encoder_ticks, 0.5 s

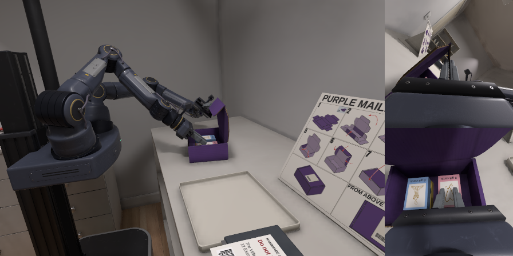R joints -68 82 -60 115 -19 -20 78, 533 -72 61, 73 -9 -68, -13 -99 0, 20. L joints 35 80 45 68 43 67 -82, 604 57 184, 14 -96 26, -70 10 71, 2. Torso joints 509. Base. Camera 355 -976 387, 14 95 -28, 98 -17 -8
1270,2986,1368,3357,1827,1821,2934,20,2450,2954,2555,2821,2542,2805,1113,2,509,0,0,2048

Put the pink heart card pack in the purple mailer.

1281,2987,1378,3351,1821,1825,2935,20,2446,2972,2565,2795,2530,2822,1081,0,508,0,0,2048
